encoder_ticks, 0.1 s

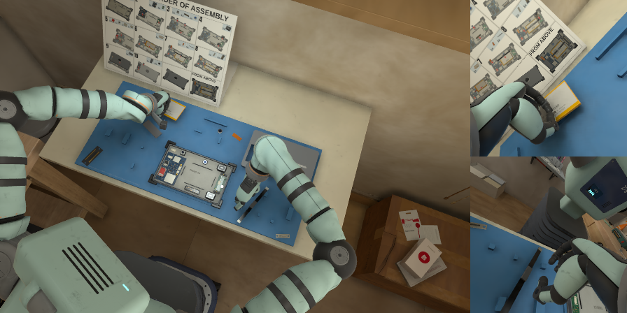R joints 87 58 -73 93 164 -119 -60, 445 -181 41, 2 -9 -100, -91 41 -5, 15, tips 14 20 90, 14 59 92, 5 36 62. L joints 117 54 -119 95 81 -48 95, 624 168 28, 0 0 -100, -100 -1 0, 0, tips 15 -33 90, 16 -44 91, 6 -37 54. Torso joints 196. Base. Camera 197 -206 996, 35 10 -93, 36 -93 3
3042,2712,1222,3107,3910,694,1366,15,14,20,90,14,59,92,5,36,62,3384,2659,690,3127,2970,1500,3130,0,15,-33,90,16,-44,91,6,-37,54,196,0,0,2048

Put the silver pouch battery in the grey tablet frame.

3042,2712,1222,3108,3909,694,1366,15,14,20,90,14,59,91,5,36,62,3388,2661,691,3132,2973,1495,3133,0,17,-44,84,18,-34,85,6,-38,53,196,0,0,2048
